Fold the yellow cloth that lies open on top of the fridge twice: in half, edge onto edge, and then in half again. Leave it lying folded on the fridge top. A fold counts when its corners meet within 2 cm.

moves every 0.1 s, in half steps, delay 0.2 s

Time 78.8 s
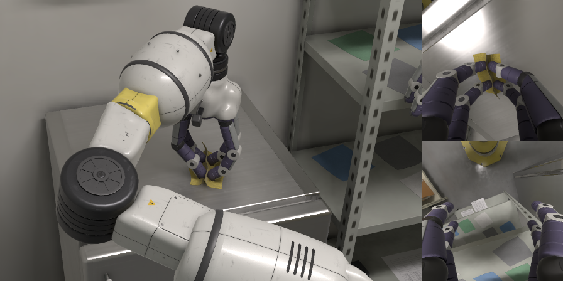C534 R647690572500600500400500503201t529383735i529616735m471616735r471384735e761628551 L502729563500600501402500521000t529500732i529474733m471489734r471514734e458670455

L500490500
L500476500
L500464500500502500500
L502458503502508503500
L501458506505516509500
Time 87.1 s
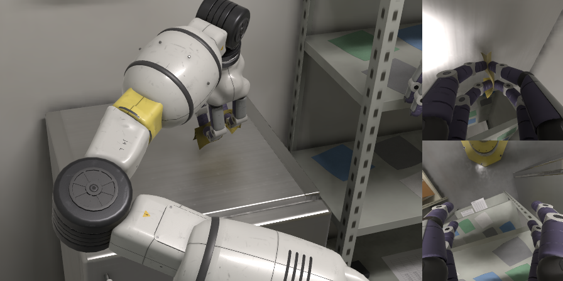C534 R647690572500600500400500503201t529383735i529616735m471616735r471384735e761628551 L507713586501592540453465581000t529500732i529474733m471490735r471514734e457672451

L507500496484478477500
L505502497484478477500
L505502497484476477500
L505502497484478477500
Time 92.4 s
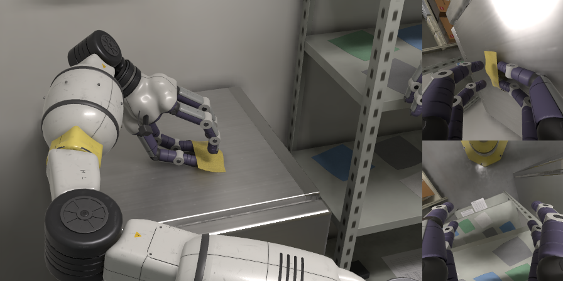C534 R647690572500600500400500503201t529383735i529616735m471616735r471384735e761628551 L497725575566574514425566505040t529527732i529461734m471464734r471537734e453686448

L475480496505516509500t500517502
L494482501508526514500t500513502
L509486504510532517500t500506501
L517488506511534519500t500501501e515466538
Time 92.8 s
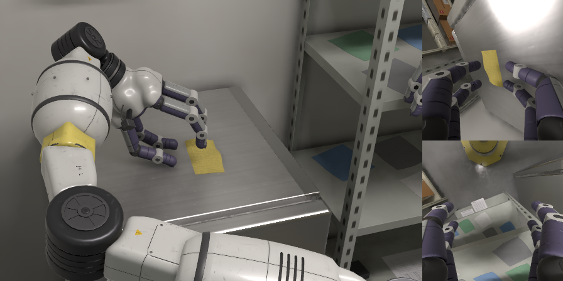C534 R647690572500600500400500503201t529383735i529616735m471616735r471384735e761628551 L489721573565575512424564510066t529548734i529456734m471456734r471544734e454684450

L524490505511534519500t500493500
L524492505510534517500t500491499
L524492505510534517500
L523492507510532517500
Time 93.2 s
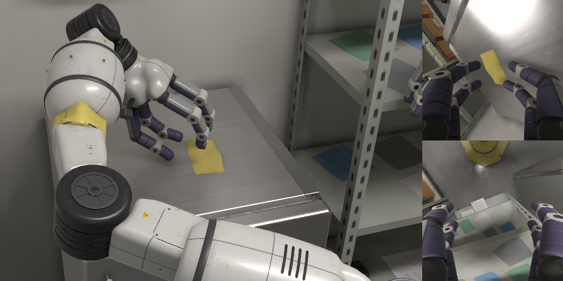C534 R647690573500600500400500503201t529383735i529616735m471616735r471384735e761628551 L491719574558582504422553533070t529552735i529456734m471456734r471544734e456679457

L525492506510532517500t500498500
L525494506510532517500
L524494505510532517500
L525492504512534516500
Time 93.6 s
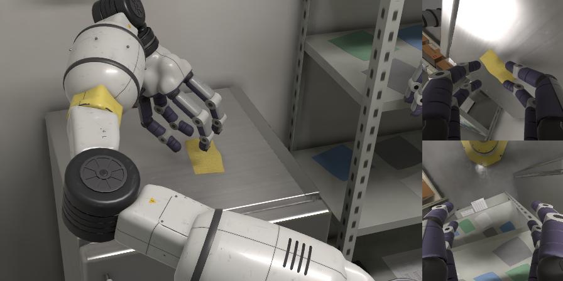C534 R647690572500600500400500503201t529383735i529616735m471616735r471384735e761628551 L496717575547588498427540555063t529545734i529456734m471456734r471544734e459675463

L525492504512532516500e511478514
L525496504512532516500e512474512
L526494505510532517500e512478512
L525494504509532516500
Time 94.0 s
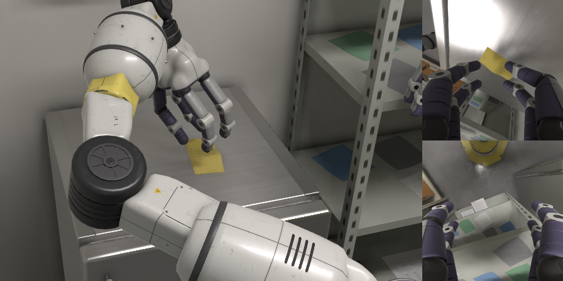C534 R647690573500600500400500503201t529383735i529616735m471616735r471384735e761628551 L500716576536593496438527574062t529544734i529456734m471456734r471544734e461671466

L526494505512532516500
L526494505512532516500
L528492504512532516500
L527494503511532514500
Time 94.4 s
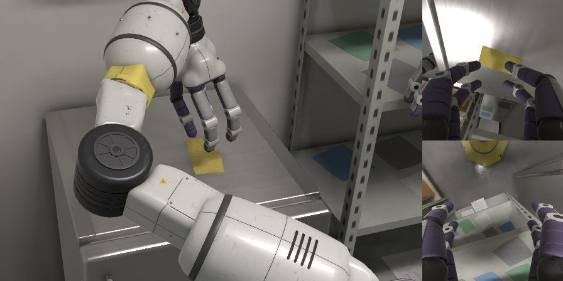C534 R647690573500600500400500503201t529383735i529616735m471616735r471384735e761628551 L505716577523597497455514588062t529544734i529456734m471456734r471544734e463667469

L522496501507526512500
L514498501505518509500
L508498502502510503500
hold
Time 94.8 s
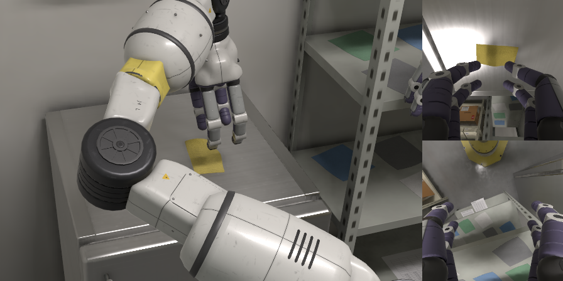C534 R647690572500600500400500503201t529383735i529616735m471616735r471384735e761628551 L510714577511599501475502597062t529544734i529456734m471456734r471544734e465665470

L500500500
hold
L500504500
L497522502
